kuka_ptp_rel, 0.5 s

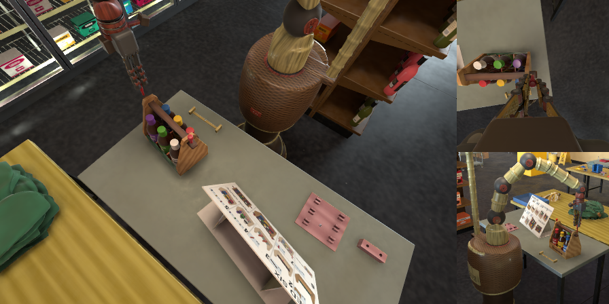R joints 30 14 23 86 1 56 -23, 549 -297 295, 1 1 -100, -14 -99 -1, 15. Torso joints 268. Base. Camera 795 222 812, -39 -22 -89, -60 79 6

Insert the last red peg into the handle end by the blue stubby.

PTP_REL {A1 -0.49, A2 -0.12, A3 0.70, A4 0.84, A5 -0.57, A6 -1.24, A7 0.79}
GRIP(0.0)
